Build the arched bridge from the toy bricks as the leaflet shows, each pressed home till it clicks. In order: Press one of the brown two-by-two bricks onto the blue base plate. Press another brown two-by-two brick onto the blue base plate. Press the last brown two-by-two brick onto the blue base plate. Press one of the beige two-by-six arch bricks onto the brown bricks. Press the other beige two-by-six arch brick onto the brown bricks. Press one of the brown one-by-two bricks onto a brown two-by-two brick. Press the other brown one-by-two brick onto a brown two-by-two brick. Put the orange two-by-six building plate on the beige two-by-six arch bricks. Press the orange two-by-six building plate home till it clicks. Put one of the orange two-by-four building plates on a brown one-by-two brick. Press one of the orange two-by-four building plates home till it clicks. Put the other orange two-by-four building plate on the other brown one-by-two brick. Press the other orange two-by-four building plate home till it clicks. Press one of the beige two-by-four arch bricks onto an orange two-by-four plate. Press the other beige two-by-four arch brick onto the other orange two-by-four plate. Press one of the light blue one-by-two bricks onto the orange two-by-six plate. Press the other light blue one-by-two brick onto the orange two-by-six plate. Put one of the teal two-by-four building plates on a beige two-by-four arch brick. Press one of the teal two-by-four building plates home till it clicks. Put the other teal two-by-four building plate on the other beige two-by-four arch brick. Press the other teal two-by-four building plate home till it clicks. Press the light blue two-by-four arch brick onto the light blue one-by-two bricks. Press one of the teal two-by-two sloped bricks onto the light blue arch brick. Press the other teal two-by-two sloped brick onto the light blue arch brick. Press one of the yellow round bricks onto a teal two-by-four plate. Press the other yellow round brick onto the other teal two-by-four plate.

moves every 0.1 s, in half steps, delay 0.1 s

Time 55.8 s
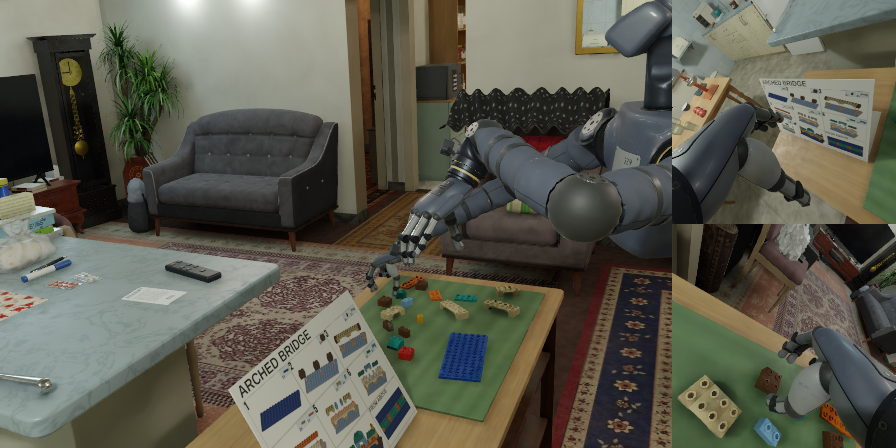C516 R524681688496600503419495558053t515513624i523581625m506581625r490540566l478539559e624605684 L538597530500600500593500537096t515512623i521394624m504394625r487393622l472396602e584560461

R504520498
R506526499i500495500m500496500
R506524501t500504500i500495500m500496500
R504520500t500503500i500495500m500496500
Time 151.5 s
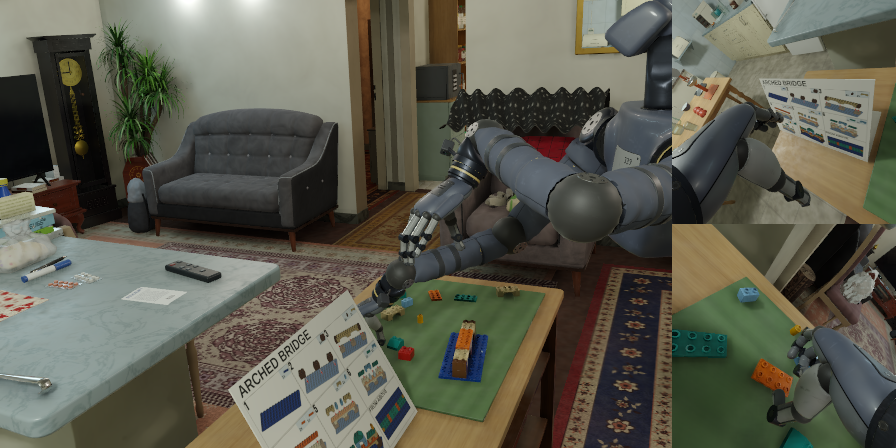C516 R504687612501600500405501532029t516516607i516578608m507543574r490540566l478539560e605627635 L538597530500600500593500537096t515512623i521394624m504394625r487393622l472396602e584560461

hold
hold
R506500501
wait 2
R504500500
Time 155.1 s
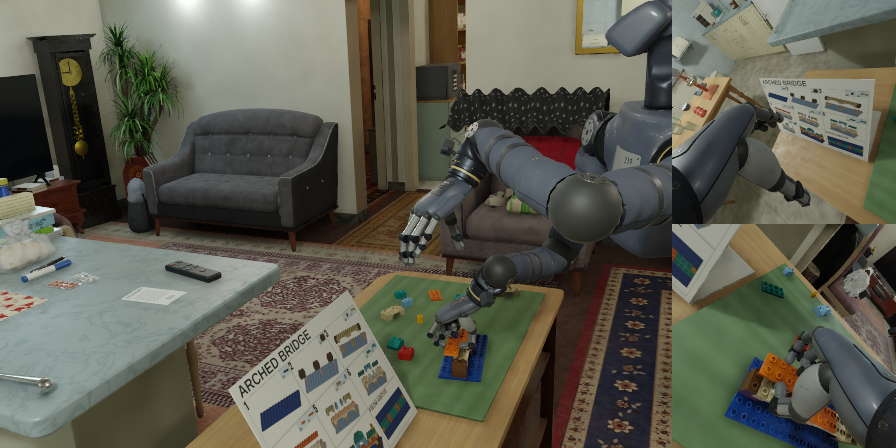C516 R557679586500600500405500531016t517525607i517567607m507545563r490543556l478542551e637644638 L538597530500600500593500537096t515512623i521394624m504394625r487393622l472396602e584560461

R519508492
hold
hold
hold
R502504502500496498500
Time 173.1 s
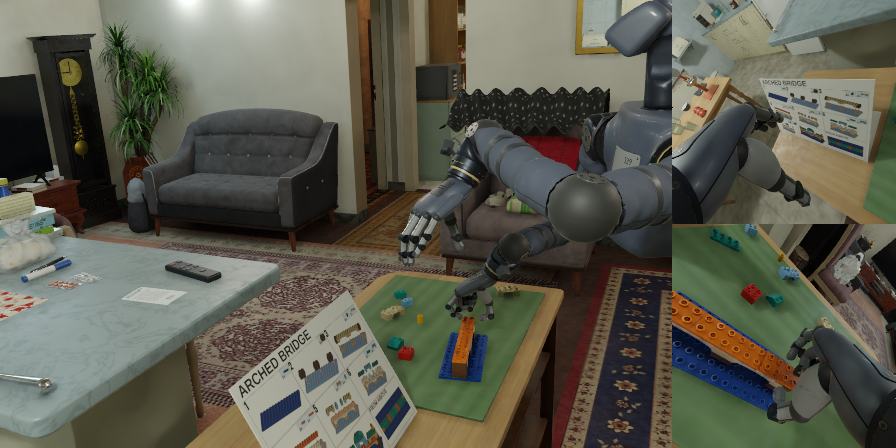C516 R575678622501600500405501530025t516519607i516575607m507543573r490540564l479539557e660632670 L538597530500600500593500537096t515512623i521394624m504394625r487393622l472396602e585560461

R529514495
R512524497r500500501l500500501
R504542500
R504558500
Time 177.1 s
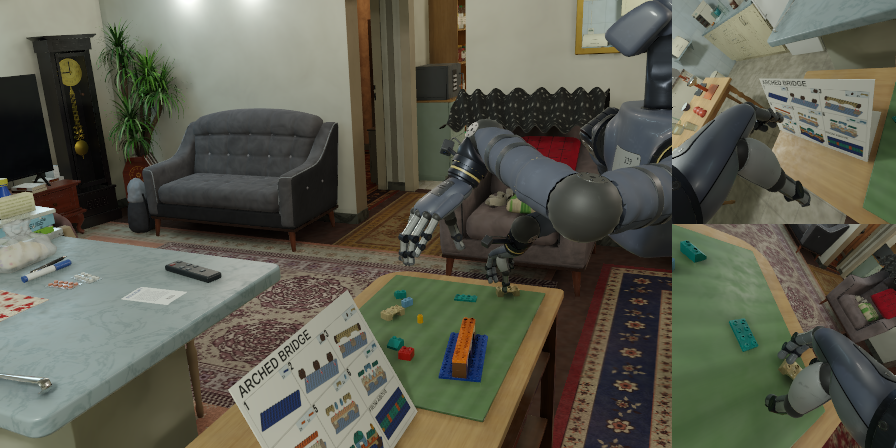C516 R607678681499600503479496598051t515513625i524578625m506579625r491540566l479539559e691615678 L538597530500600500593500537096t515512623i521394624m504394625r487393622l472396602e585560461

R541516557502532498500r499500500e495516489
R530514538502520498500e487516494
R517512522502512500500e482514498
R509508509
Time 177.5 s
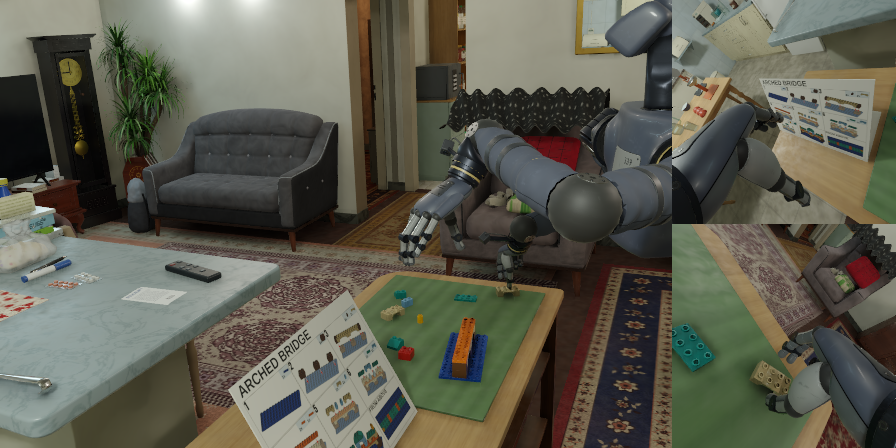C516 R615681692500600505500495600053t515513625i524581625m506581625r490540566l479539559e696615675 L538597530500600500593500537096t515512623i521394624m504394625r487393622l472396602e585560461

R504504502
hold
hold
R506512501t500504500i500496500m500496500
R508522501t500505500i500495500
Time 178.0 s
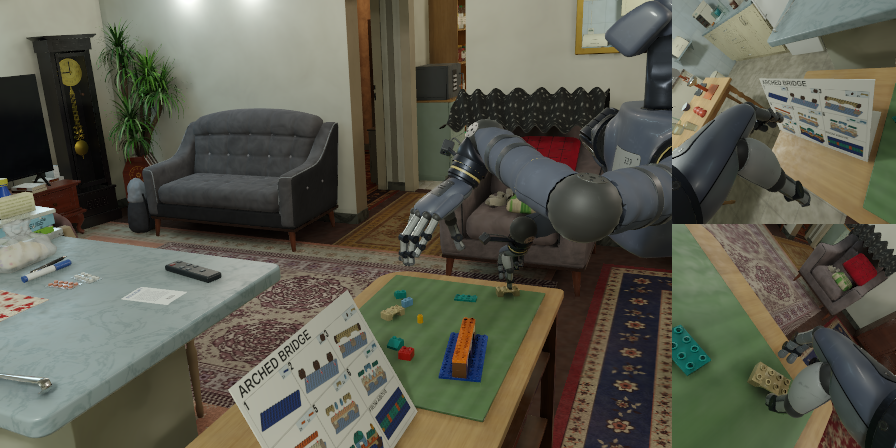C516 R615681693500600505502495600053t515513625i524581625m506581625r490540566l479539559e696615675 L538597530500600500593500537096t515512623i521394624m504394625r487393622l472396602e584560461

R508526501t500505500i500495500m500495500
R504526500t500504500i500495500m500496500
R502522500t500504500i500495500m500496500
R502514500t500504500i500495500m500496500
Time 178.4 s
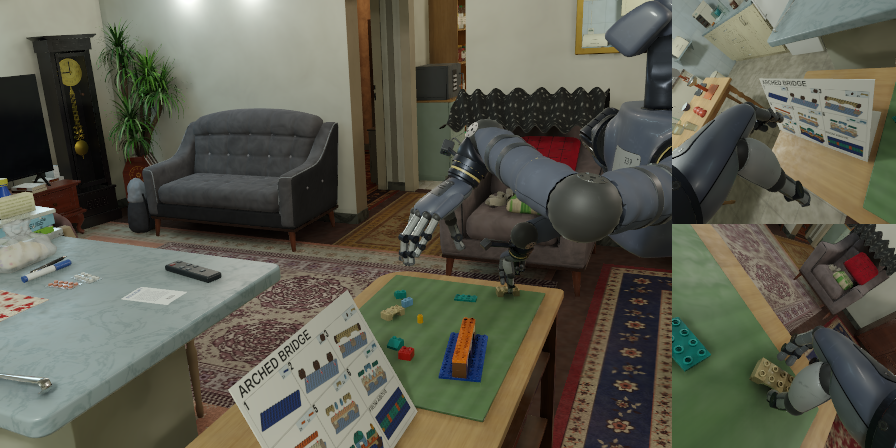C516 R616686693500600505502495600042t515518625i524575625m506575625r490540566l479539559e696616673 L538597530500600500593500537096t515512623i521394624m504394625r487393622l472396602e584560461

R504508500t500505500i500495500m500496500
Rt500505500i500495500m500496500
Rt500505500i500495500m500496501
Rt500505500i500495500m500496501
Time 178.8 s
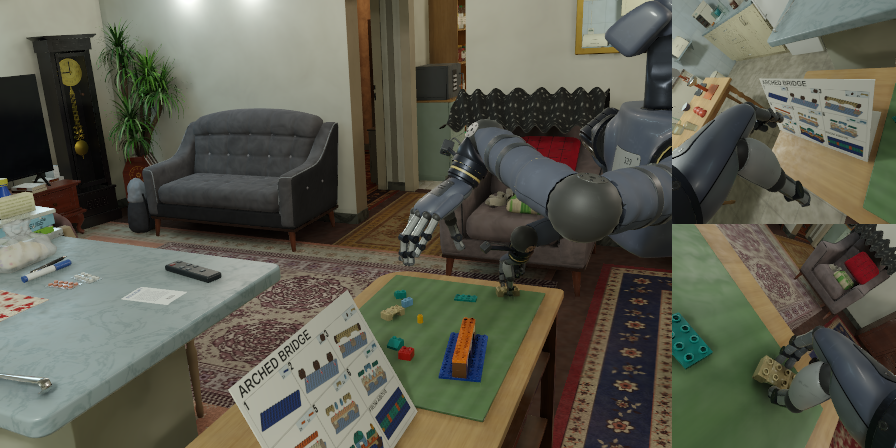C516 R616688693500600505502495600031t515523625i524569625m506570625r490540566l479539559e696617673 L538597530500600500593500537096t515512623i521394624m504394625r487393622l472396602e584560461

Rt500500499i500500499m500495500
Rt500507499i499496499m500497499
Rt501519495i499491498m500493497r500500498l500501498
Rt503531490i498485496m500488495r500500497l500500497
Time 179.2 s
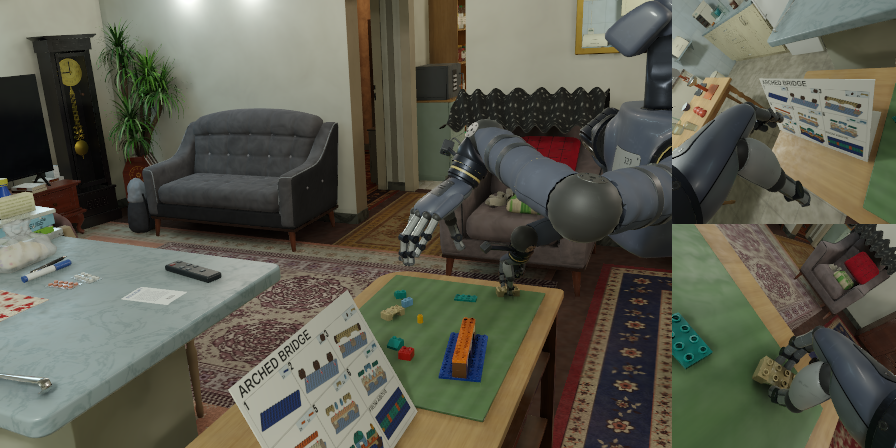C516 R616688693500600505502495600028t515524625i524567625m506567626r490540566l479539559e696617673 L538597530500600500593500537096t515512623i521394624m504394625r487393622l472396602e584560461

R500500498t503533488i498483495m500486494
R490486481500490500500m499485494r500500497l501500498
R478470461500478500500r500500497l501501498
R463462437500466500500t504532488l501501498e465500524
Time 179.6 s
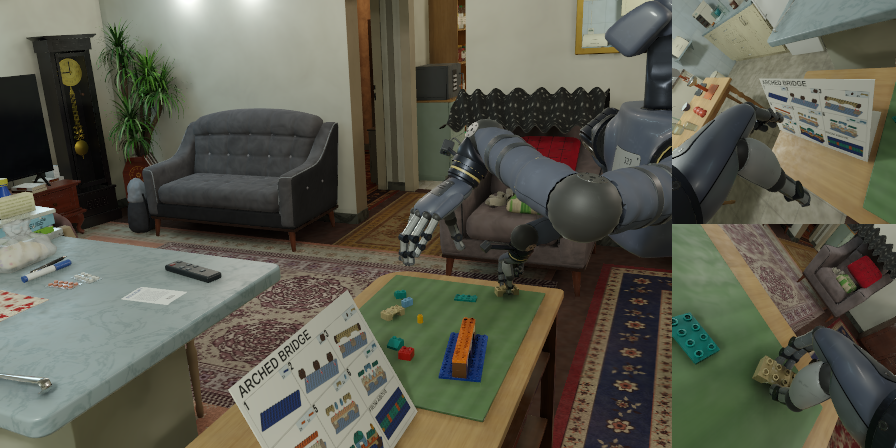C516 R614685690500600505496495600026t515526624i524567626m506567625r490540562l479539556e696617673 L538597530500600500593500537096t515512623i521394624m504394625r487393622l472396602e584560461

R450458415500456500500r500500497l500500498e453504527
R441460402500446500500e441514521
R436464394498442500500i498483494r500501497l500500498e432524514
R434468391498442500500e425532507
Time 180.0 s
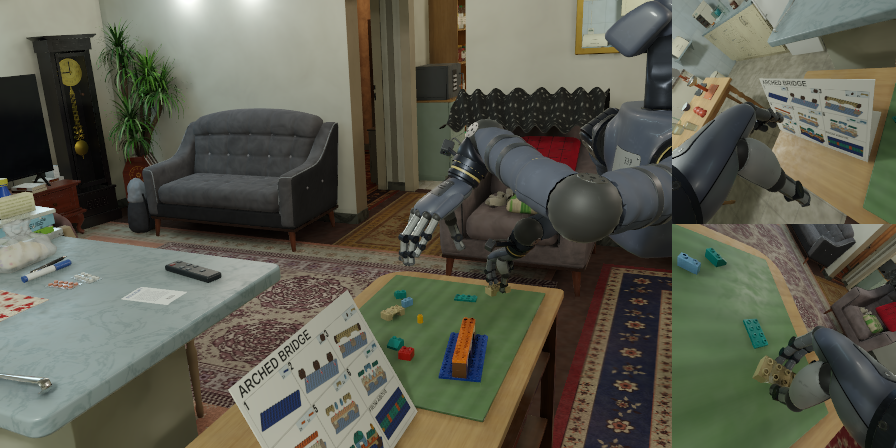C516 R602676671498600505462495592026t515526624i524567626m506567625r490540559l479540554e690616678 L538597530500600500593500537096t515512623i521394624m504394625r487393622l472396602e585560461

R432472391500440502500e420538498
R432480391498440502500r500501498l500501499e417542490
R434488391498442500500e414544482
R438496398498444500500
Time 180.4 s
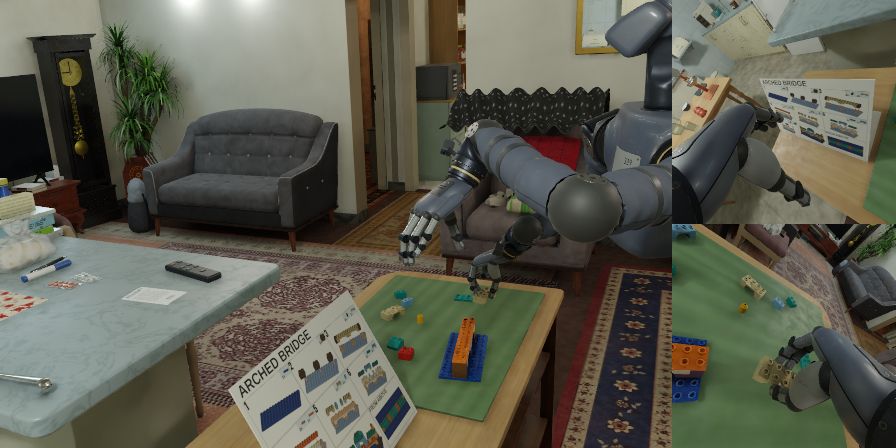C516 R587671647497600504426495567026t515526624i524566625m506567625r490541557l479540552e677621679 L538597530500600500593500537096t515512623i521394624m504394625r487393622l472396602e584560461

R441502406498448502500r499501499l500501499
R451508422498458502500
R463512439498466502500
R476512461498478502500
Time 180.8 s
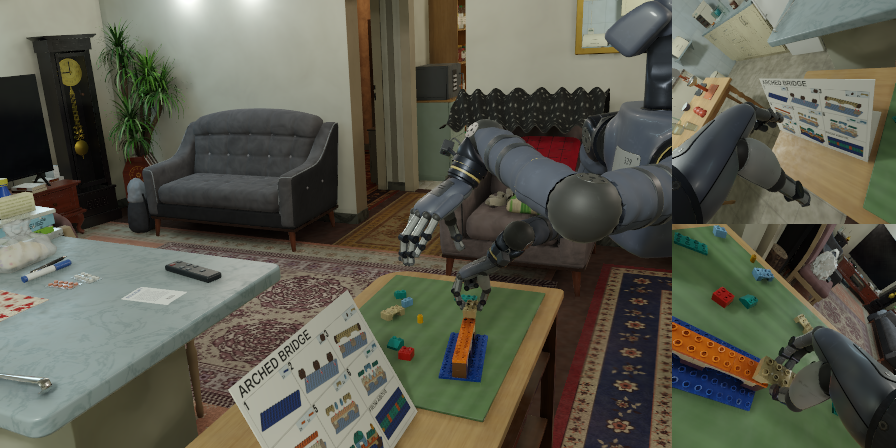C516 R575671628496600502407495537026t515526624i524566625m506567625r490542556l478542551e663628674 L538597530500600500593500537096t515512623i521394624m504394625r487393622l472396602e584560461

R488510478498488500500
R497506490
R500504498500498502500
R502502500
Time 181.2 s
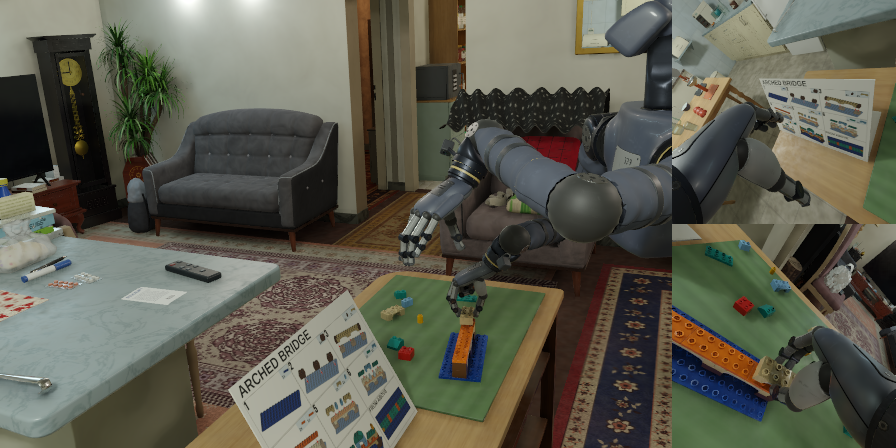C516 R572672623496600501404496529026t515526624i524566625m506567625r489542556l478542551e660630672 L538597530500600500593500537096t515512623i521394624m504394625r487393622l472396602e584560461

hold
R504502500
R504504500498502500500
R506506499498504502500
R506508499500504502500
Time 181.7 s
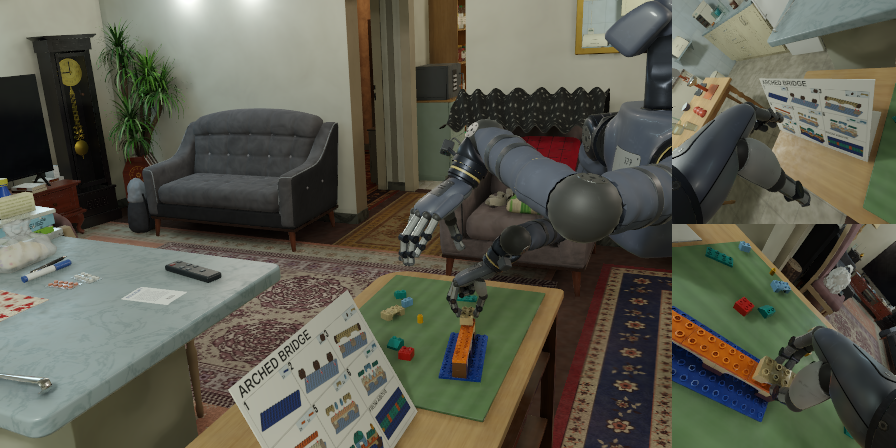C516 R572672623495600501405495529026t515526624i524566625m506567625r489542556l478542551e660630672 L538597530500600500593500537096t515512623i521394624m504394625r487393622l472396602e584560461

R504510500
R502512502
R502512500
R504508500
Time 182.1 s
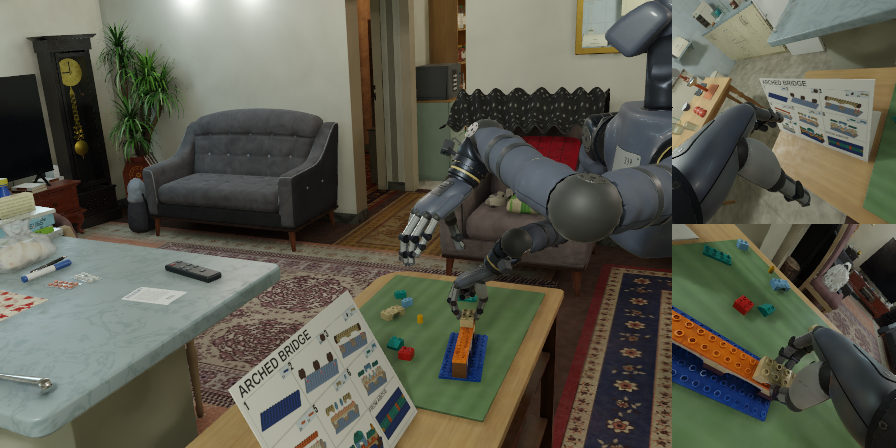C516 R572674623494600501405494531026t515526624i524566625m506567625r489542556l478542551e661631671 L538597530500600500593500537096t515512623i521394624m504394625r487393622l472396602e584560461

hold
hold
R504504500
R504500500
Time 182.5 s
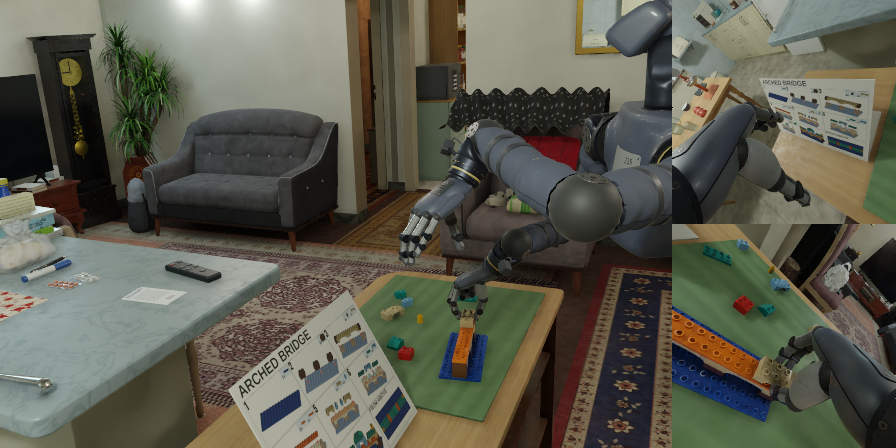C516 R572674623494600501405494531026t515526624i524566625m506567625r489542556l478542551e661631671 L538597530500600500593500537096t515512623i521394624m504394625r487393622l472396602e584560461

R504500500
R504498500t505532488m500485493r500501500
R504500500
hold
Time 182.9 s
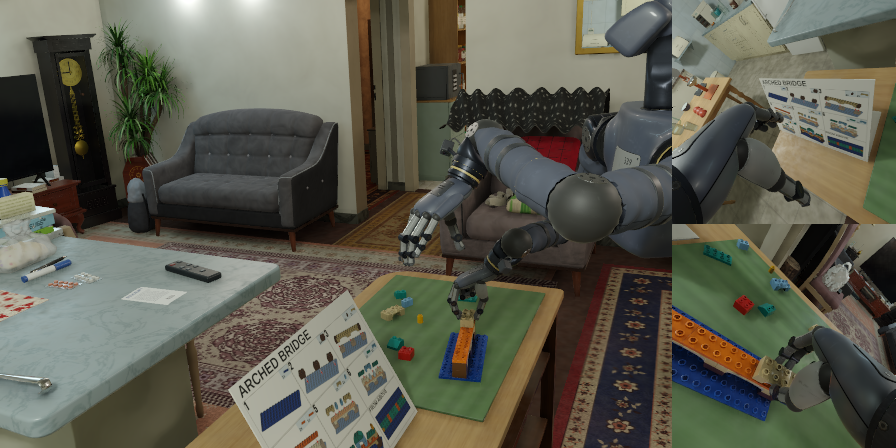C516 R572674623494600501405494531026t515526624i524566625m506567625r489542556l478542551e661631671 L538597530500600500593500537096t515512623i521394624m504394625r487393622l472396602e584560461

R502508500
R502510500
hold
R504506500
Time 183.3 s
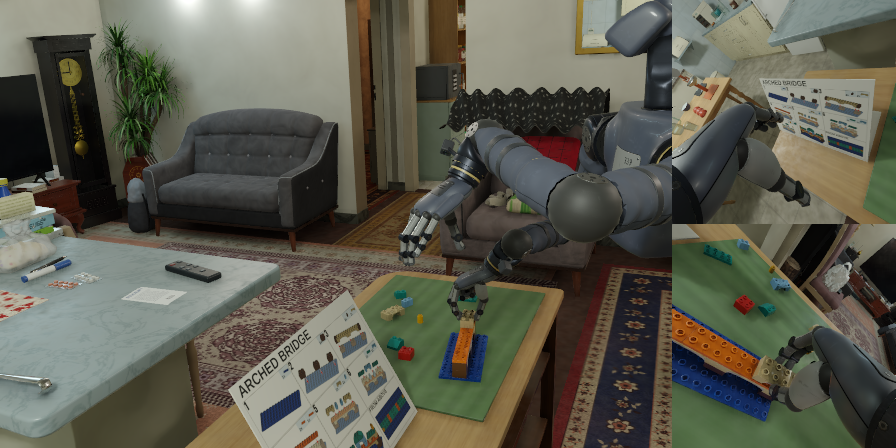C516 R572674623494600501405494531026t515526625i524566625m506567625r490543556l478542551e661631671 L538597530500600500593500537096t515512623i521394624m504394625r487393622l472396602e584560461

hold
hold
R504516500
R504524500e483506494
R504522500
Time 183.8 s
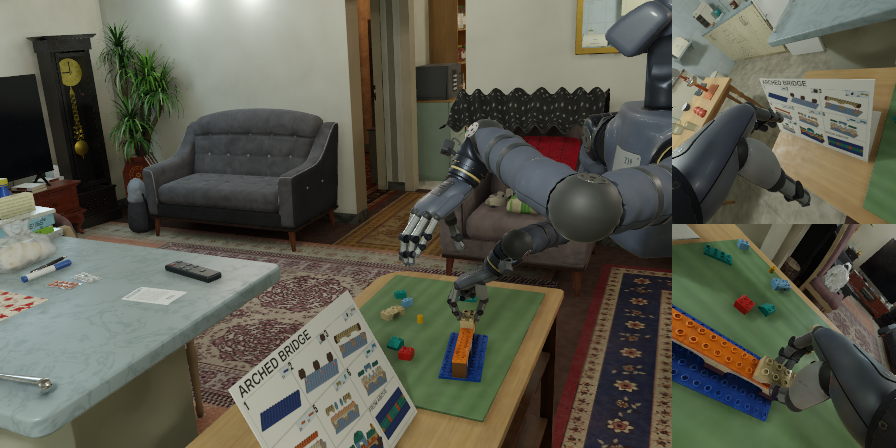C516 R572675623494600501405494531025t515526625i524566625m506566625r490543556l478542551e661631670 L538597530500600500593500537096t515512623i521394624m504394625r487393622l472396602e584560461

hold
hold
R504510500t502517496i499491498m500493498
R504504500t500501500i500500501m500500501
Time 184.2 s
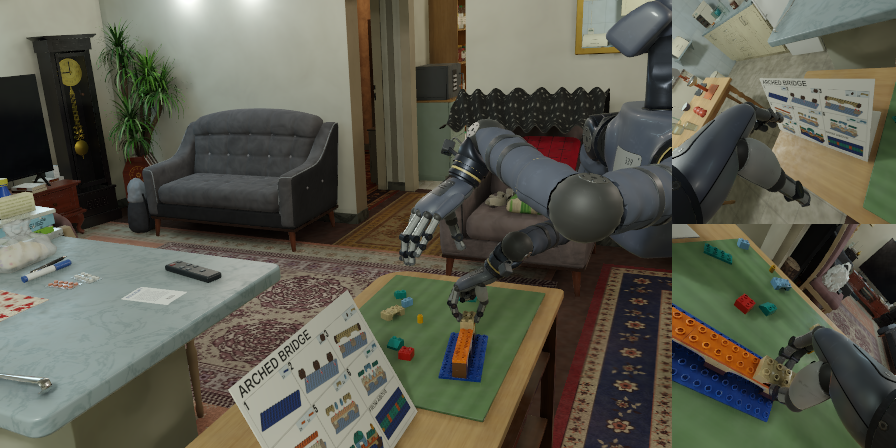C516 R572676623494600501405494531026t515526625i524566625m506567624r490543556l478542551e661631671 L538597530500600500593500537096t515512623i521394624m504394625r487393622l472396602e584560461

Rt500499500i500501500m500501500
R504504500t500498500i500502500m500502500
Rt500497499i500503499m500503499
R504498500t500492500i500508500m500508500r500499502l500499501
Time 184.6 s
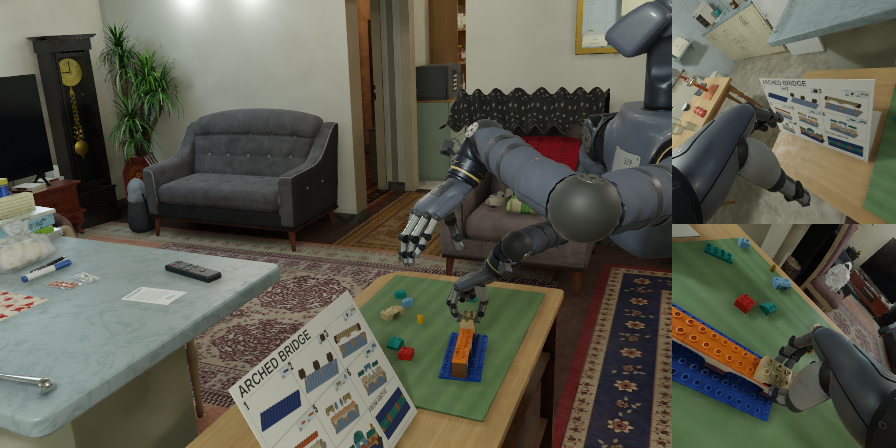C516 R572675623494600501405494531031t515523625i524569626m506569625r490543556l478542551e661631671 L538597530500600500593500537096t515512623i521394624m504394625r487393622l472396602e585560461

R504484500t500488500i500513500m500513500r500500504l501497503
R500470504t500491500i499510500m500509501r500499504l501498505
R488466517500506500500t500496500r501497504
R472472533500512500500r500498504l500500502
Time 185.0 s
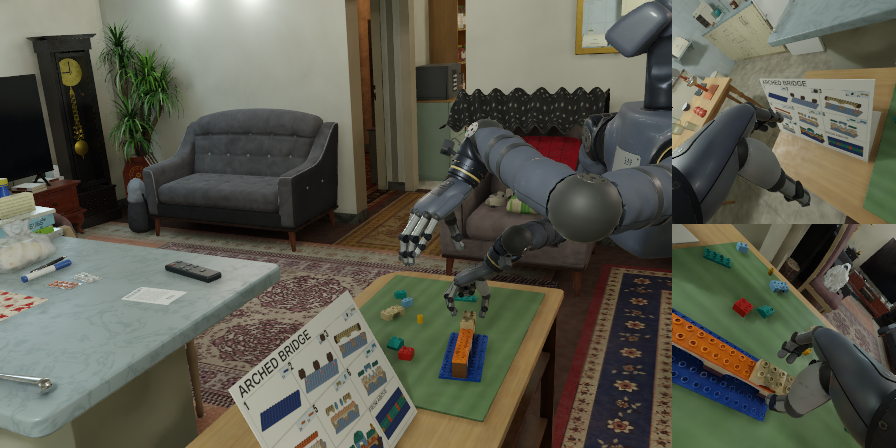C516 R572671623494600501405494532053t515513625i524581625m506581625r490542560l479539555e660631671 L538597530500600500593500537096t515512623i521394624m504394625r487393622l472396602e585560461

R452482551500518500500r500499505l500500502
R436490567500524498500
R424500580500530498500r500500502l501500502e433502486
R419512585500532500500r500500501l501500502e430502481
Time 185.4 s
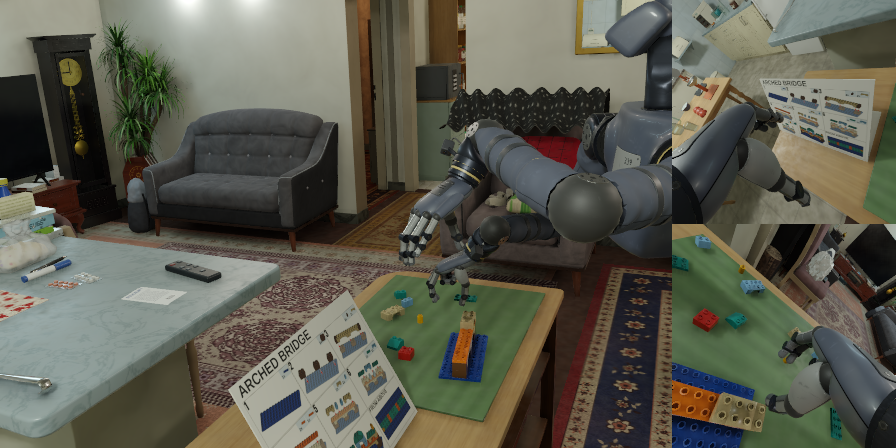C516 R560667635496600501411495546053t515512625i523581625m506581626r490540565l478539557e654631671 L538597530500600500593500537096t515512623i521394624m504394625r487393622l472396602e584560461

R417520587502532500500e428506475
R419526585502532500500l500500502e425506471
R424532580502530502500l500500501
R431536574502528502500
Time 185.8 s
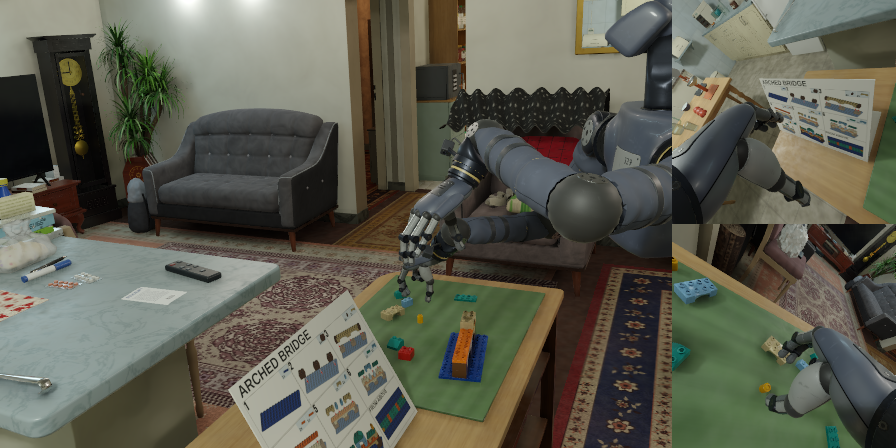C516 R541672654497600503425496566053t515513625i523581625m506581626r490540566l479539559e641631668 L538597530500600500593500537096t515512623i521394624m504394625r487393622l472396602e584560461

R442534560500522500500
R456532545500518500500
R474528531502512502500
R488522517502506502500
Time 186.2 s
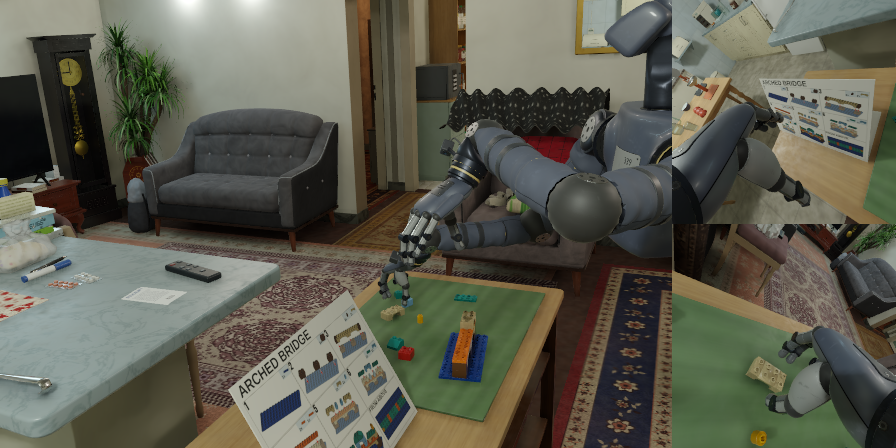C516 R529679666498600503436497577053t515513625i523581625m506581626r490540566l479539559e630631663 L538597530500600500593500537096t515512623i521394624m504394625r487393622l472396602e584560461

R497514508
hold
hold
hold
hold
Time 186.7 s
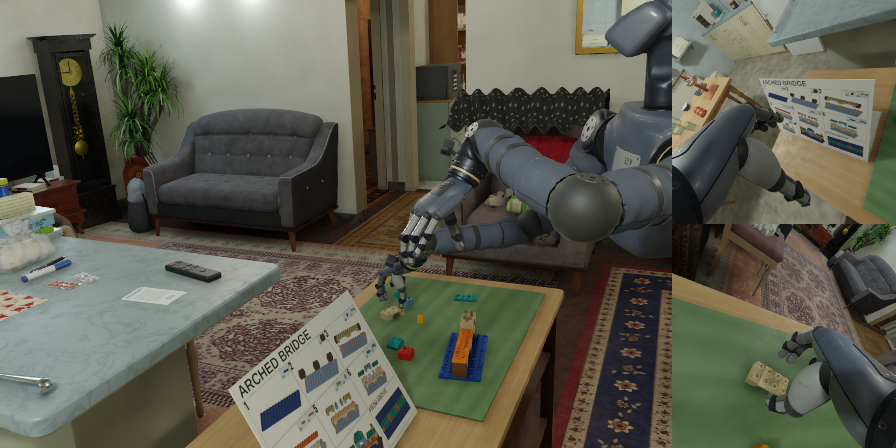C516 R528681668497600503438496578053t515513625i523581625m506581626r490540566l479539559e628631662 L538597530500600500593500537096t515512623i521394624m504394625r487393622l472396602e584560461

R504510500t500504500i500496500m500495500
R504520498t500505500i500495500
R504526498i500495500m500494500
R504526500t500504500i500495500m500494500
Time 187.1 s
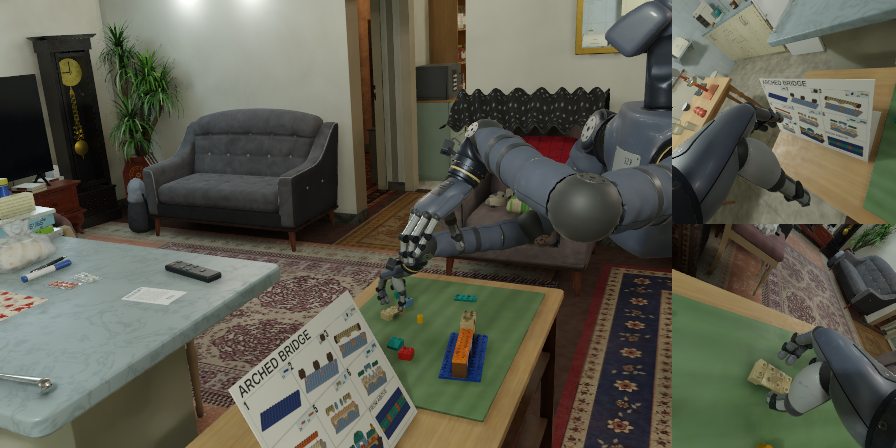C516 R528684667497600503437496578046t515516625i523577625m506576626r490540566l479539559e628631661 L538597530500600500593500537096t515512623i521394624m504394625r487393622l472396602e584560461

R504520500t500504500i500495500m500494500
R502512500t500504500i500495500m500494500
Rt500505500i500495500m500494500
R502502500t500505500i500495500m500494500
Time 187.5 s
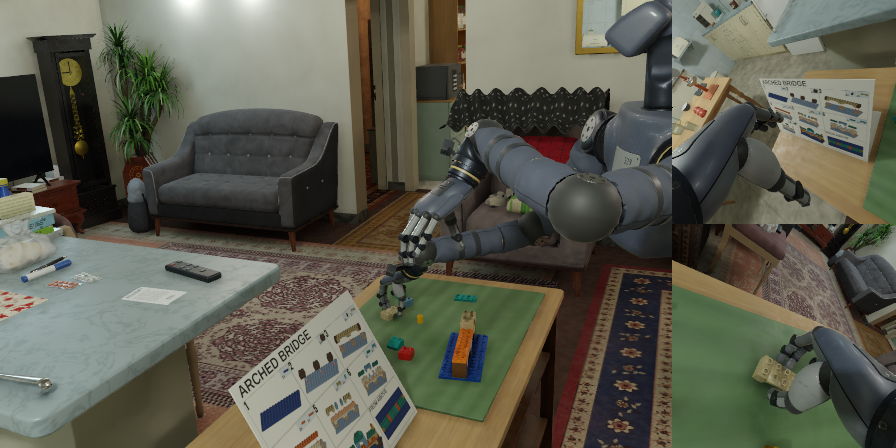C516 R528688668497600504438496578035t515520625i523571625m506569626r490540566l479539559e628632660 L538597530500600500593500537096t515512623i521394624m504394625r487393622l472396602e584560461

Rt500505500i500495500m500494500
Rt500500499i500495500m500499499
Ri500495500m500500499
Rt501514497i500496499m500493497r500500499l500500499
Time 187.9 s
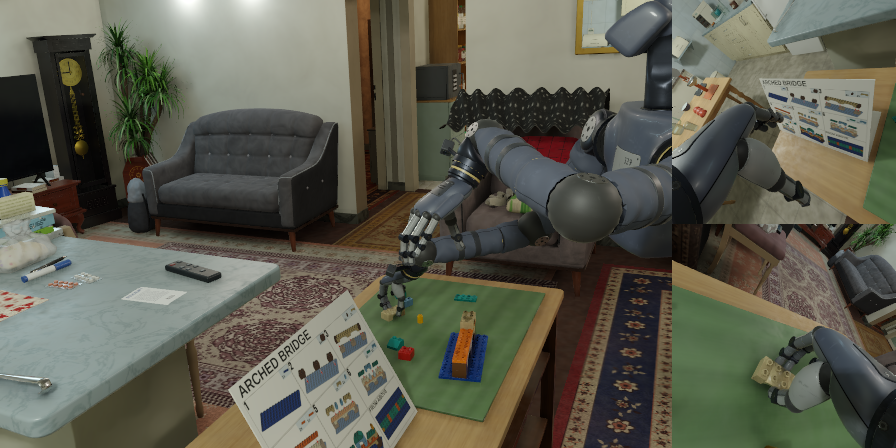C516 R528688667497600504438496578030t515521625i524566626m506566626r490540566l479539559e628632660 L538597530500600500593500537096t515512623i521394624m504394625r487393622l472396602e584560461

Rt502527493i499492497m499487496r500500497l501500497
Rt504535488i498487495m499484493
Rt503533489i498486495m499483493r500500497l501501497
Rt503532489r500500497l501500498
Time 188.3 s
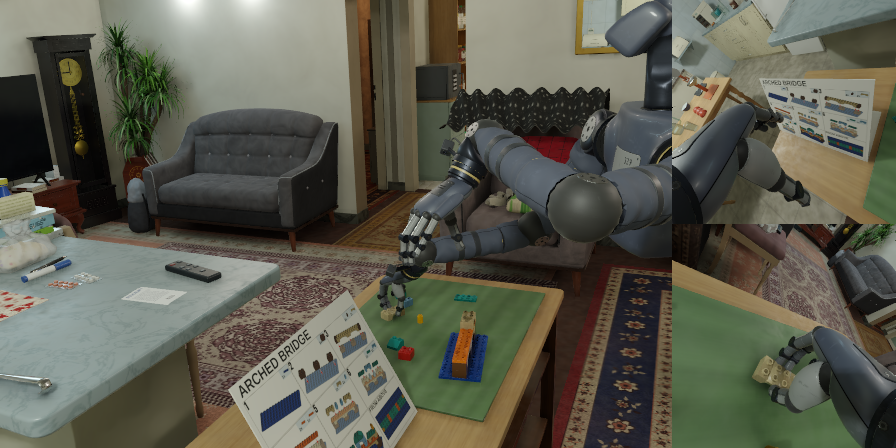C516 R528688667497600504438496578026t515525624i524566625m506565625r490540563l479539557e628632660 L538597530500600500593500537096t515512623i521394624m504394625r487393622l472396602e584560461

R504500500l500500498
Rr500500497l500500498
R504500500
Rr500501497l500501498
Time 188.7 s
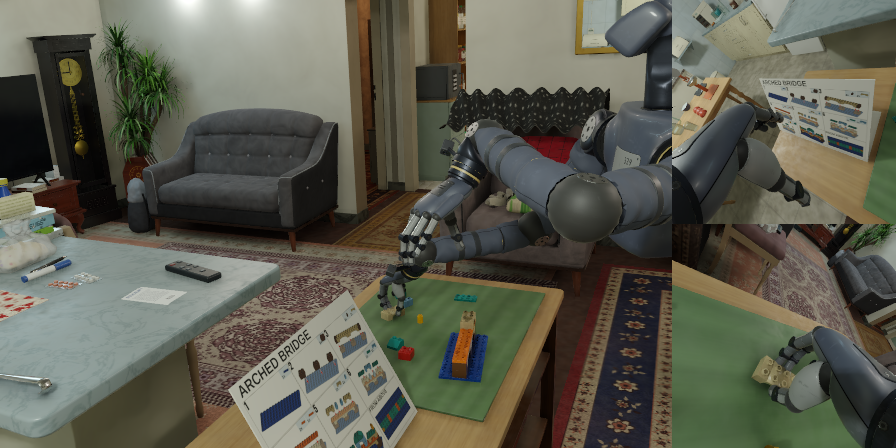C516 R528688667497600504438496578026t515525624i524565625m506565625r490540560l479540554e628632660 L538597530500600500593500537096t515512623i521394624m504394625r487393622l472396602e584560461

hold
hold
R510482481500496500500r500501498l500501498
R519462460500492500500
R530454435500486500500e502500500
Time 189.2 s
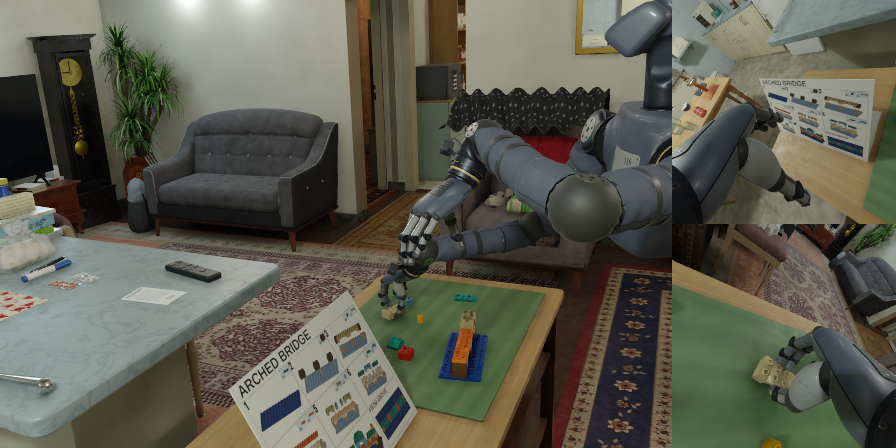C516 R529685664497600503436495577026t515524624i524565625m506565625r490541557l478541552e629632660 L538597530500600500593500537096t515512623i521394624m504394625r487393622l472396602e584560461

R539454414500482500500r499502499l500501500e504504497
R542458400500478500500e502508486
R545464391500476498500e499512478
R546472389500476498500e495514473
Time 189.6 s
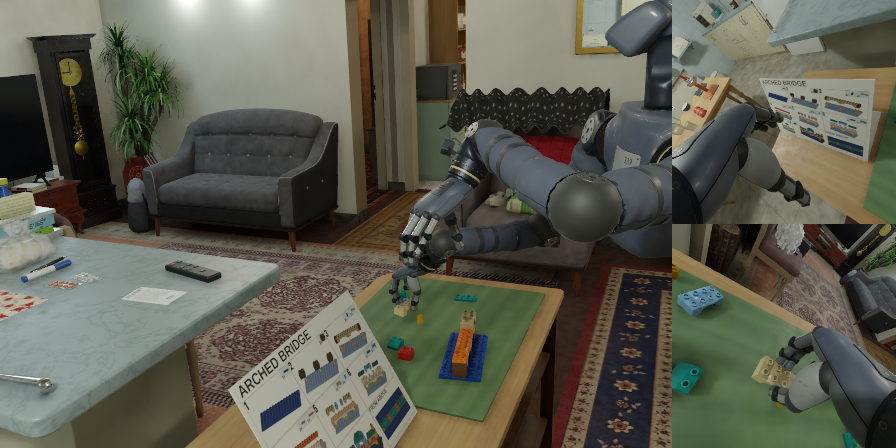C516 R537675645496600503426495567026t515524624i524565625m506565625r490543556l478542551e634633661 L538597530500600500593500537096t515512623i521394624m504394625r487393622l472396602e584560461

R546478389498476500500e492516469
R546484387498476498500e488516462
R548490387500476498500e487516458
R546496389500476500500e487516456
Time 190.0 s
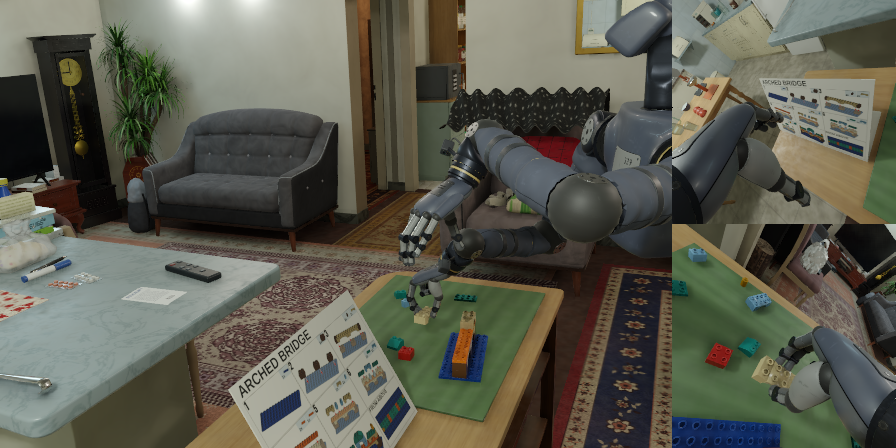C516 R546670620496600503415496552026t515524624i524565625m506565625r490543556l478542551e636637656 L538597530500600500593500537096t515512623i521394624m504394625r487393622l472396602e585560461

R545500391500476500500e485516454
R543504396498478498500e486514452
R539508406498480498500e485512454
R533510423500484500500
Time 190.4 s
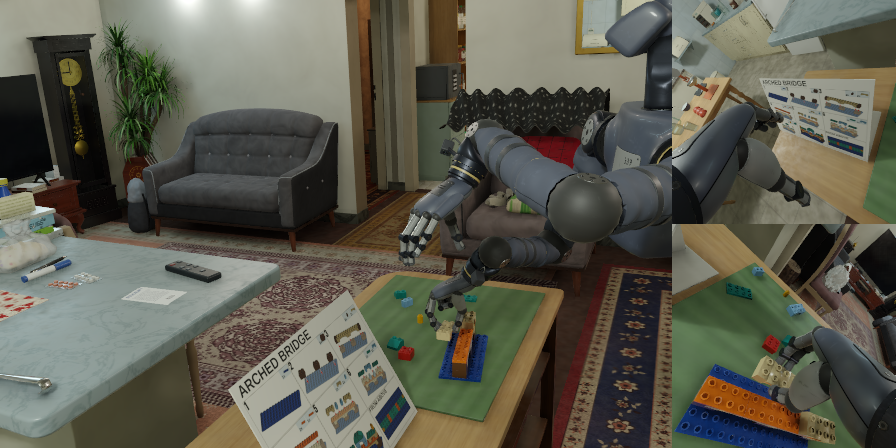C516 R555670597497600502407496537026t515524624i524565625m506565625r490543556l478542551e636641647 L538597530500600500593500537096t515512623i521394624m504394625r487393622l472396602e584560461

R525510441500488500500
R517510462500490500500
R513508479
R507506493498498500500
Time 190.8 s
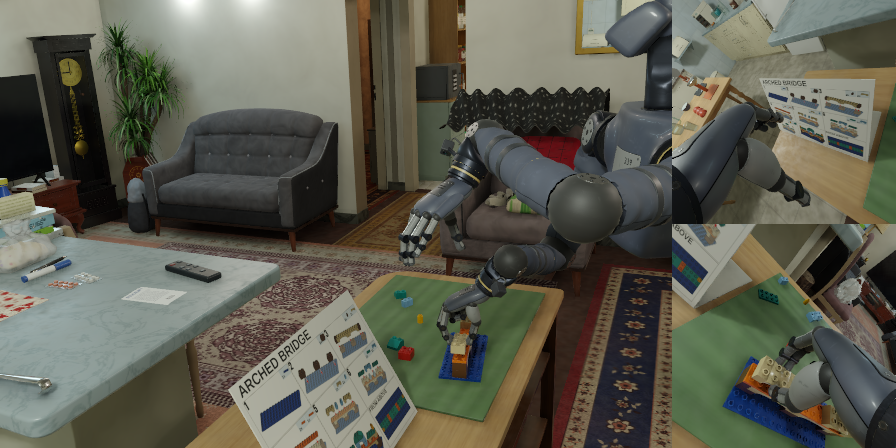C516 R560672585496600502404496528026t515524624i524565625m506565625r490543556l478542551e636643641 L538597529500600500593500537096t515512623i521394624m504394625r487393622l472396602e584560461

hold
hold
R502500500
hold
R502502500502498500500
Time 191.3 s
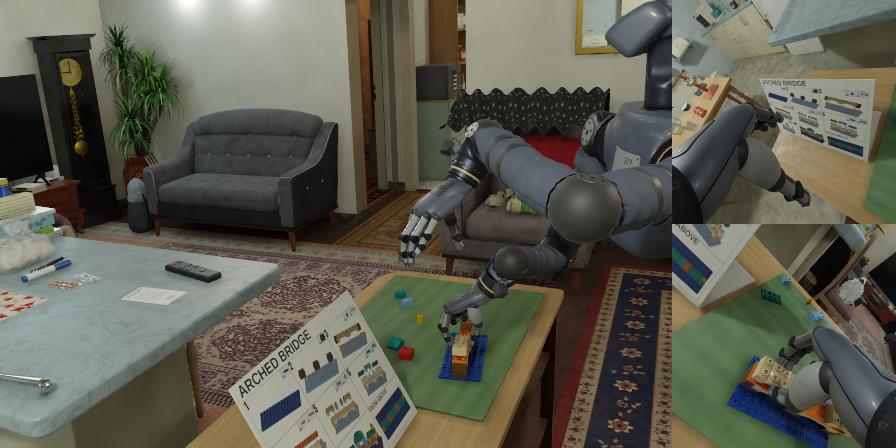C516 R560672584497600501404496528026t515524624i524565625m506565625r490543556l478542551e637643640 L538597530500600500593500537096t515512623i521394624m504394625r487393622l472396602e584560461

R502506500504498498500
R502508500
R502508500502500500500
R502510500
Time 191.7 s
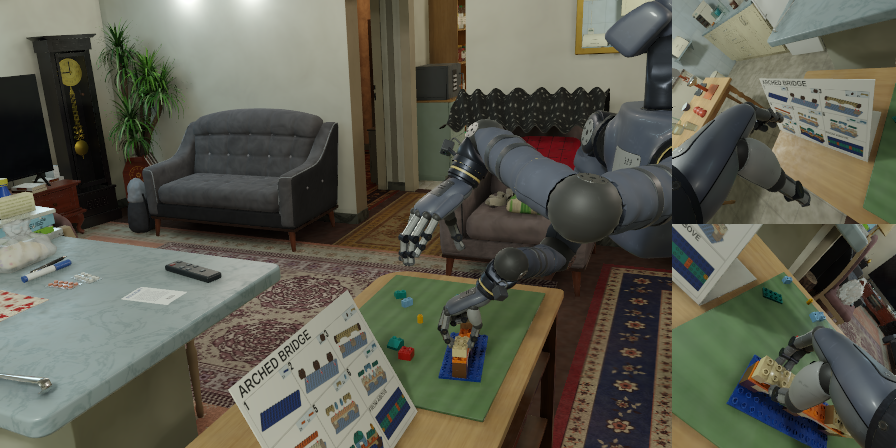C516 R560673584497600503404497527026t515524624i524565625m506565625r490543556l478542551e636643640 L538597530500600500593500537096t515512623i521394624m504394625r487393622l472396602e585560461

R502510500
R504508500
hold
hold
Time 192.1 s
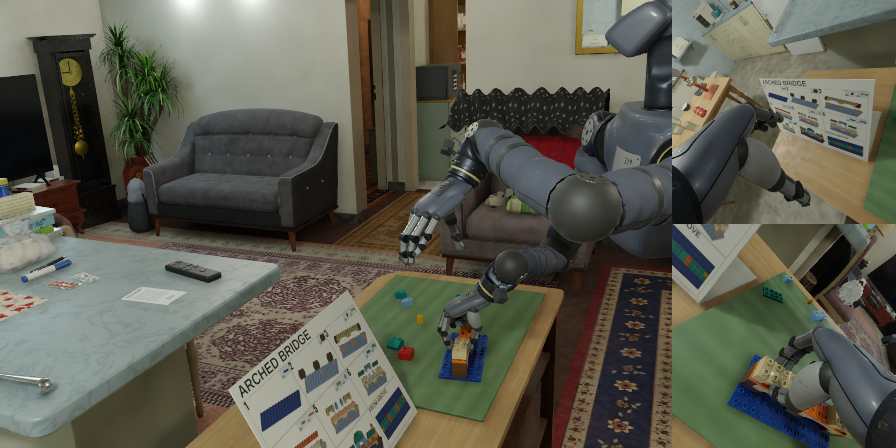C516 R560674584497600504404496527026t515525624i524565625m506565625r490543556l478542551e636643640 L538597530500600500593500537096t515512623i521394624m504394625r487393622l472396602e584560461

R504514500
R504522500
R504520502
R504516500
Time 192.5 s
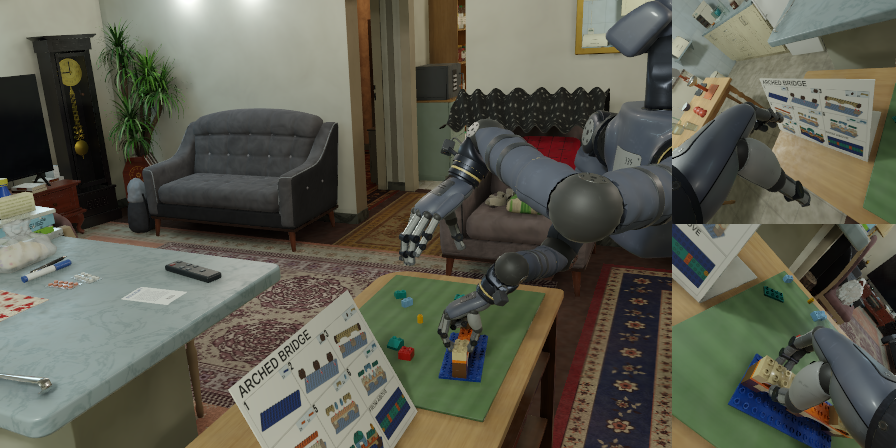C516 R560675584496600504404496527026t515525624i524565625m506565625r490543556l478542551e637643640 L538596530500600500593500537096t515512623i521394624m504394625r487393622l472396602e584560461

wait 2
R504508500t501517496i499493498m500491497
R504504500t500501500i500500501m500499500
R504504500t500498500i500501500m500501500
R504502500t500497500i500502500m500502500
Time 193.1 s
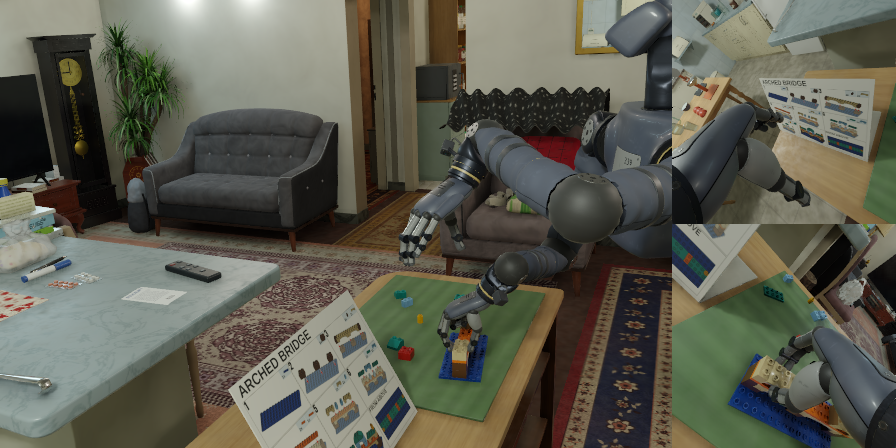C516 R560675584497600504404496527028t515523625i524566626m507566626r490543556l478542551e637643640 L538597530500600500593500537096t515512623i521394624m504394625r487393622l472396602e585560461

Rt500497500i500503500m500503500
R504498500t500494500i500508500m500509500r500499502l500499501
R502484500t500495500i500508500m500509500r501497503l501498505
R502472502t500497500i500505500m500506500r500499505l500499503
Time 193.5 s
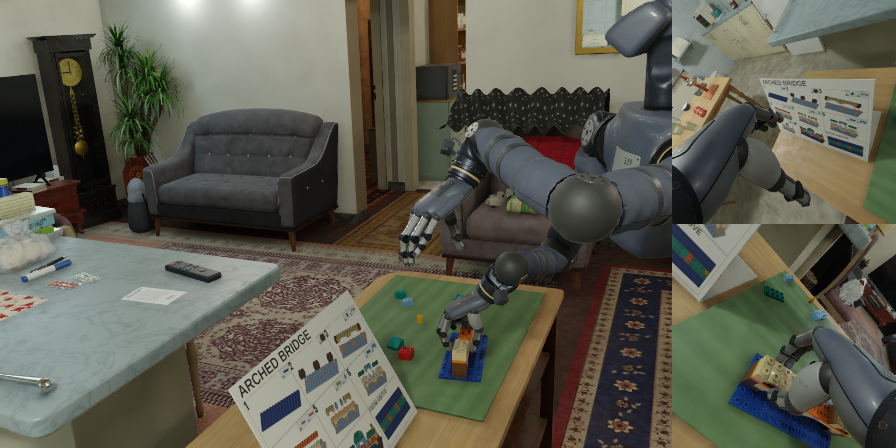C516 R560675584497600504404496527039t515518625i524572625m507572626r490542557l478542552e637643640 L538597530500600500593500537096t515512623i521394624m504394625r487393622l472396602e585560461

R502468502t500500499r500499503l501498505e472490499
R502470500t500501500r500500502l501499504
R502480500r500501504
Rr500501504
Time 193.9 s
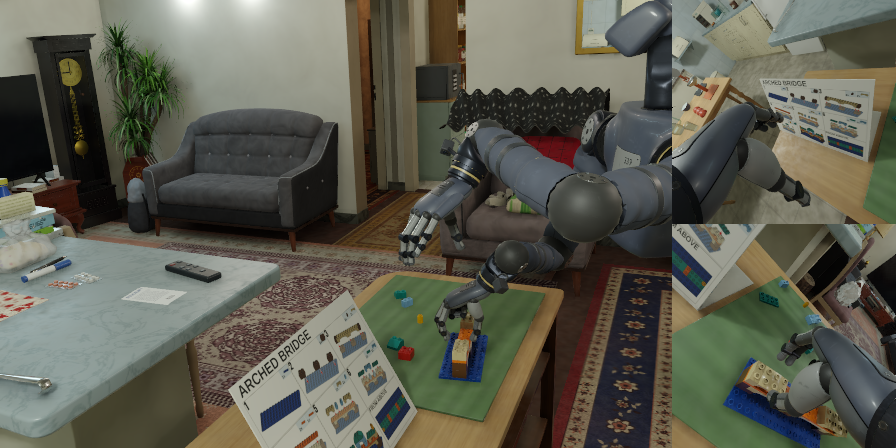C516 R560668584497600504404496527043t515517624i524575625m507576626r490541561l479539558e634642640 L538597530500600500593500537096t515512623i521394624m504394625r487393622l472396602e585560461

Rr500500502l500500502
Rr500499501
Ri500501500r500499501
Rt500497500i499505501m499495498
Rt500488501i497515502m498482487r500499501
